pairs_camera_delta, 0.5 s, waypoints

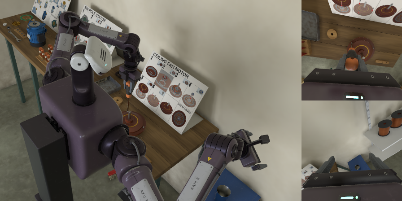R 374 176 1109, 63 16 76, 29 86 -41, 110. L -115 -64 1627, -11 76 64, 73 50 -47, 31. Base. Camera 1266, 9 -74 -67

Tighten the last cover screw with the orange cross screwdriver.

R: position x=+0 y=+0 z=+0 rotation rx=+0.0 ry=+0.1 rz=+0.0 | L: position x=+2 y=+0 z=+0 rotation rx=+5.6 ry=-45.0 rz=-40.3 grip=-10 | base forward=+0 left=+0 turn_left=+0.0
